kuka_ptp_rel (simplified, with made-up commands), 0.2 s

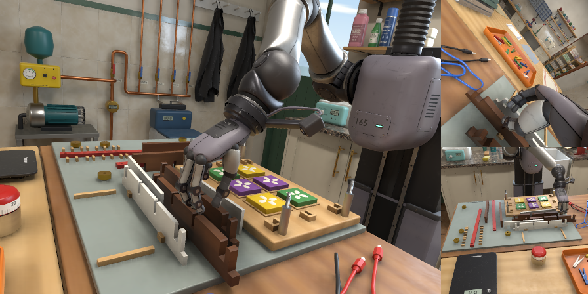R joints 125 -6 36 78 102 37 -102, 598 70 85, 0 0 -100, 100 0 0, 16, tips 13 26 104, 20 55 105, 5 55 105, -9 34 55. Torso joints 756. Base. Camera 802 381 261, -55 -80 -25, -84 54 12

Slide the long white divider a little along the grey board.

PTP_REL {A1 -2.80, A2 1.94, A3 0.91, A4 -5.26, A5 1.67, A6 1.51, A7 -6.11}
GRIP(4.2)
SET_thumb({thumb_x 0.2, thumb_y 2.9, thumb_z -0.1})
SET_index({index_x -0.2, index_y -2.2, index_z 0.6})
SET_middle({middle_x 0.0, middle_y -2.2, middle_z -0.4})
SET_ring({ring_x 0.0, ring_y 0.0, ring_z -0.1})
